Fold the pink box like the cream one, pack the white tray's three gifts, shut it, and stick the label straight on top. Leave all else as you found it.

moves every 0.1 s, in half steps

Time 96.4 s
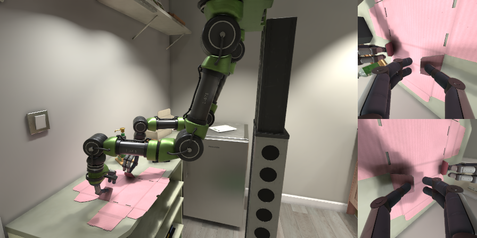C513 R436618484469578446482439423023t500478646i512518646m488518646e534561521 L423619445510578561466561428025t500523646i512481647m488481647e510564424

R576482560t500502499 L524478408t500497500
R597494542 L551492410
R614504523 L577504417
R621512507 L593512427t500499500
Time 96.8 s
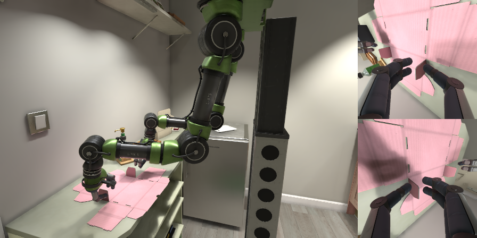C513 R450617491469578446482439423021t500479645i512518646m488518646e549565526 L429617430510578562466561429022t500521646i512481647m488481647e515565421

R623516497 L602516431
R623518493 L604518435
R618526487 L601526440
R609538485 L595538449
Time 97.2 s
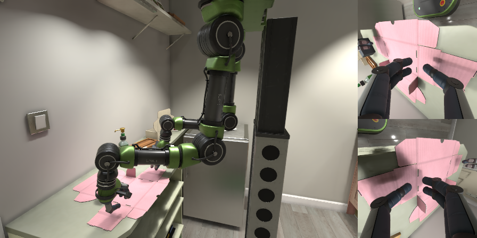C513 R471620490469578446482439422021t500480645i512518646m488518646e568567530 L446620418510578562465561429022t500520646i512481647m488481647e529567422

R585546485 L577544464
R551544489 L548544481
R521534490 L524534498
R502518486 L510520510
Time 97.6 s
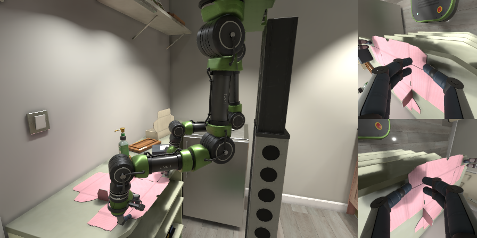C513 R482627488469578446482439423021t500480645i512518646m488518646e577566533 L456627413510578562466561429022t500520646i512481647m488481647e536567425

R496502487498498500500 L507502515500500498500
R498486490494498501500 L506488511504500497500
R499476492 L506476509506500499500
R498468490494500501500 L506468511506500499500t500498499
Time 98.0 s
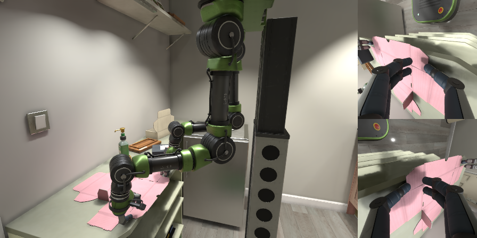C513 R481626486469577444483438424024t500477646i512518646m488518646e577566533 L456626415511577563466562429025t500523646i512481647m488481647e536567425

R496462487t500504499 L507462517
R494460479496500503500t500505499 L510462523t500495498
R491460471t500506499 L513462530
R487460460t500508499 L517464540t500492498
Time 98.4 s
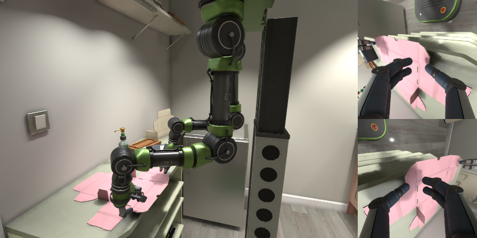C513 R481620484469577444483437424026t500475646i512518646m488518646e576566533 L457620417510577563466562430026t500524646i512481647m488481647e538567426

R483468450t500509499 L519470549t500492499
R482478442t500508499 L522480555
R481492440 L522492555
R484500442t500498501 L522502555t500502501
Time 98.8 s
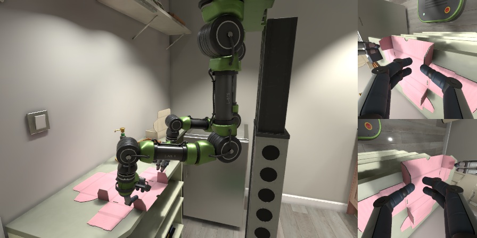C513 R478615476468576443483437424014t500487644i512518646m488518646e570567531 L460615425511577563466563430016t500514644i512481647m488481647e543566427

R484510446t500496501 L522512553t500504502
R488522453t500495502 L521524549t500506502
R488534457502500500500t500494502 L520534545500500500500t500507503
R489542463506500497500t500492502 L517542540496500501500t500509503
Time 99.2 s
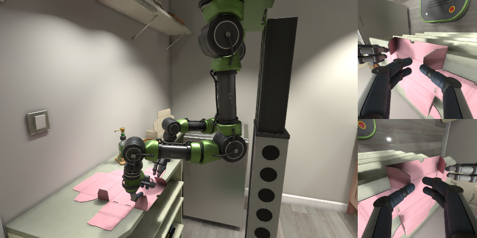C513 R475618468469576443483437424016t500485644i512518646m488518646e565567528 L463618434511576564466563430018t500516645i512481647m488481647e548566427

R490544467510500496500t500492502 L514544534492498503500t500507502
R491540473511502496500t500494501 L511540527487498504500t500505501
R498520488510502496500 L506520513
R503490508502500500500 L499490494498500502500
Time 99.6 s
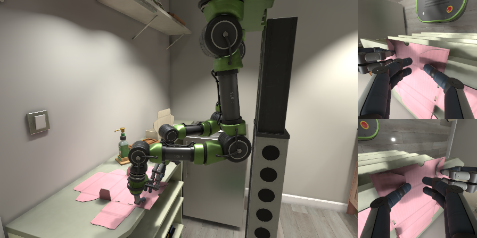C513 R473625463470580448481442421022t500479646i512518646m488518646e559566524 L465625438509580559466558426024t500522646i512481647m488481647e552565426

R511466529496500501500 L494466475506500499500t500501500
R517458540492500503500 L487456462
R520458547t500501499 L488458455506500499500t500496499i500502500m500502500
R523462549494498503500t500509497i500495499m500495499 L489462449506502499500t500487496i500508498m500508498
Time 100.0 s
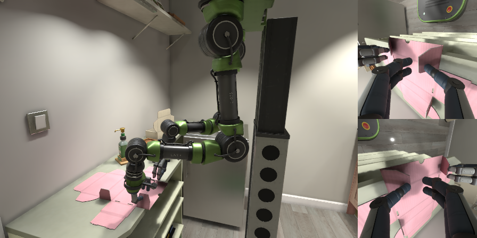C513 R475619468469578446482439423023t500478646i512518646m488518646e564567528 L463619433510578561466561428024t500522646i512482647m488482647e548566427

R527460548492498503500t500518493i500488496m500488496 L493460448508502497500t500479492i500514495m500514495
R532456541489498504500t500525489i500482493m500482493 L501456449510502496500t500476489i500518493m500518493
R530460531489498504500t500521490i500483493m500483493 L505458459511502496500t500502502i500499501m500499501
R522474519t500490506i500507504m500507504 Lt500513506i500491504m500491504
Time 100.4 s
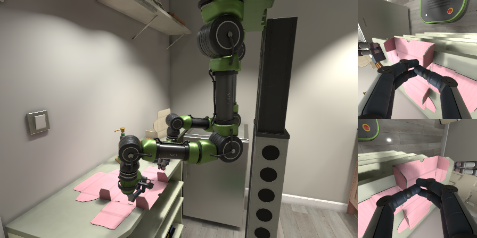C513 R480612475468575441484435426000t500499637i512505641m488505641e572567532 L462612425512575565466565432000t500503640i512494643m488494643e543566427

hold
hold
R500498500
hold
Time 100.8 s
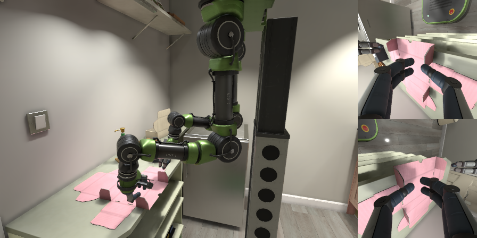C513 R481611476468574440485434427011t500485645i512514646m488514646e574567533 L462611423512573567467566433013t500516645i512485646m488485646e542566427

hold
hold
R462502492507500495500 L507502493504500499500
R422504481514500489500 L511504484508500499500
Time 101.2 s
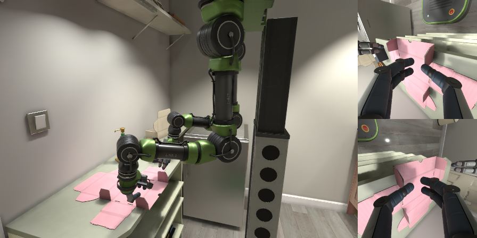C513 R480611476469574441484435426013t500484645i512515647m488515647e572567532 L462611423512573567467567433014t500516645i512485646m488485646e542566427

R394510466518498487500 L514506477510500496500
R394518452516498487500 L514508475510500496500
R407530435510500490500 L516510477510500496500
R421536422507500493500 L519508478511500496500
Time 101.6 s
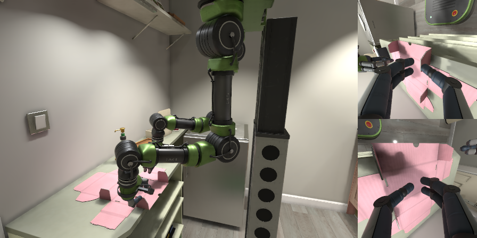C513 R461614469475581448480443420013t500484645i512515647m488515647e550565521 L464613419514569571468571437014t500516645i512485646m488485646e541567427

R430542415503500493500 L521506478511500496500
R434544414503500493500 L521506478511500496500
R445546428 L518506476510500498500
R460546448 L516508477510502498500
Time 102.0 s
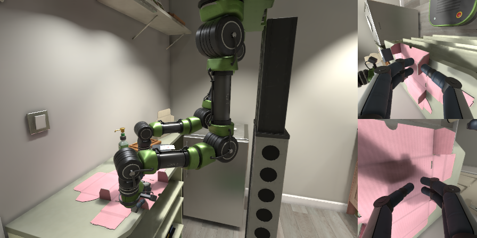C513 R450622455479583449478445419013t500484645i512515647m488515647e533558511 L468614415515563576470576442014t500516645i512485646m488485646e539567427

R478548469500500498500 L517508479511502496500
R491544481 L517508481510502496500
R494530475 L514504487508500497500
R489514461
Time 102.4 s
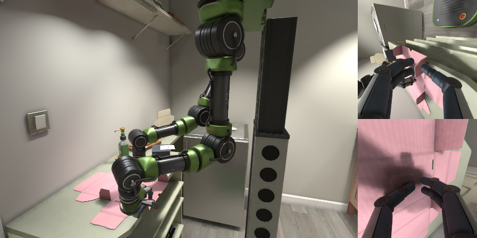C513 R446629450480584449477445419009t500488644i512515647m488515647e527554506 L470615412517558579471580447014t500516645i512485646m488485646e537567426

R487510448t500495502
R481506440t500493503
R481506438t500491503
R484506442t500490504
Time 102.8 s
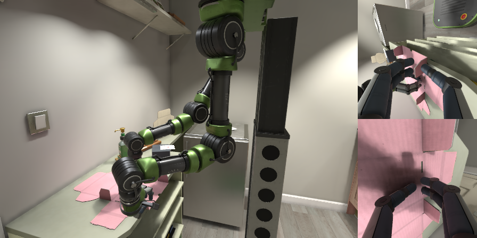C513 R443629441480584449477445419008t500490643i512515647m488515647e520548499 L470615412517558580471580448014t500516645i512485646m488485646e536567426

R491506459t500489504
Rt500488504
Rt500487505
Rt500487505
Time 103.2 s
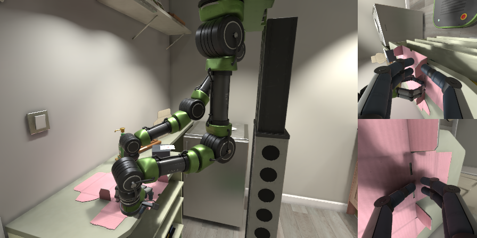C513 R441629435479584449477445419009t500488644i512515647m488515647e516544495 L470615412517558580471580448014t500516645i512485646m488485646e536567426

Rt500486505
hold
Rt500486505
Rt500485505
Rt500485505 L500500498
Rt500484504
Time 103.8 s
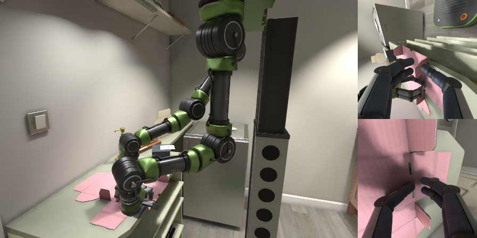C513 R441629435479584449477445419011t500486645i512515647m488515647e516544495 L470615412517558580471580448014t500516645i512485646m488485646e536567426

hold
Rt500484504
Rt500483505
hold
Rt500483505
R507506507t500482505
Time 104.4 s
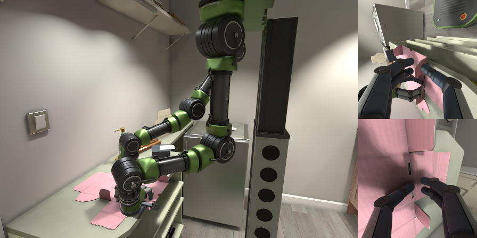C513 R441628435479583449477445420012t500485645i512515647m488515647e516544495 L470615411517558580471580448014t500516645i512485646m488485646e536567425

R508490513
R515484540502502500500
R525486583504502501500
R533494618506502501500t500489501
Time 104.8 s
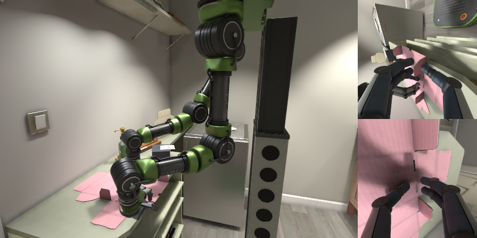C513 R443626442479584450477446419023t500475649i512515647m488515647e520549499 L470615411517558580472580448014t500516645i512485646m488485646e536567426

R538498637507500503500t500494500
R539502641507500503500t500498499
R537504642507500503500t500501499
R537504640508500501500t500503499
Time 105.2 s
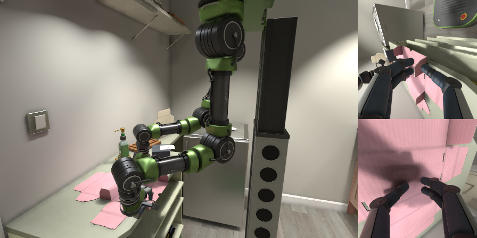C513 R449626466478585453478449417023t500474648i512515647m488515647e533559513 L470615412517558580471580448014t500516645i512485646m488485646e536567426

R537502640508500501500t500505499
R535500640508500501500t500506499
R530500637507502503500t500507499
R507502619t500506499
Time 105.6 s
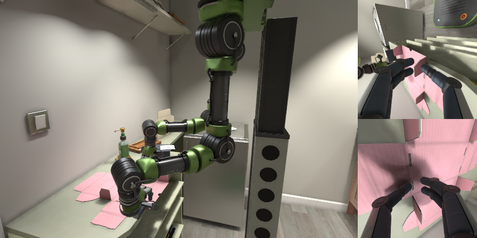C513 R453626486477587456478452415017t500480647i512515647m488515647e544564522 L470615411517558580471580448014t500516645i512485646m488485646e536567426

R469504587504500501500t500504499
R436506554 L502500502
R422506530502500500500
R434504506
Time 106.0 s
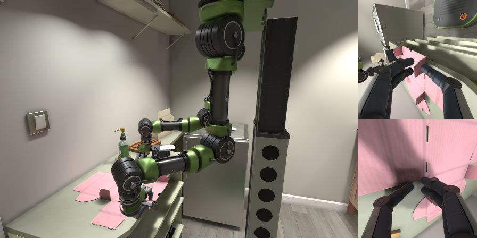C513 R444628498477588458478453415014t500483646i512515647m488515647e539562524 L470615412517558580471580448014t500516645i512485646m488485646e536567426

R456500479
R475498460
R485498450
R487498448
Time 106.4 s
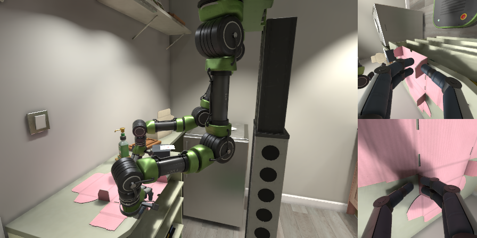C513 R439628492477588458477453414014t500483646i512515647m488515647e531559521 L470615411517558580471580448014t500516645i512485646m488485646e536567426

R484498446
R484500446
R482500446
R499498462
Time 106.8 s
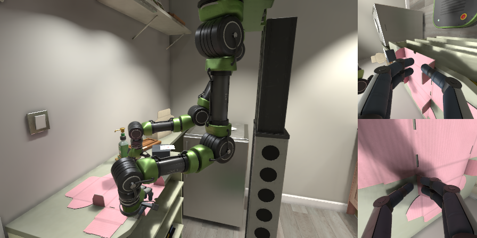C513 R435628483477588458477453414014t500483646i512514647m488515647e526557517 L470615411517558580471580448014t500516645i512485646m488485646e536567426

R524494486
R556492496
R583492487
R578492460498500500500
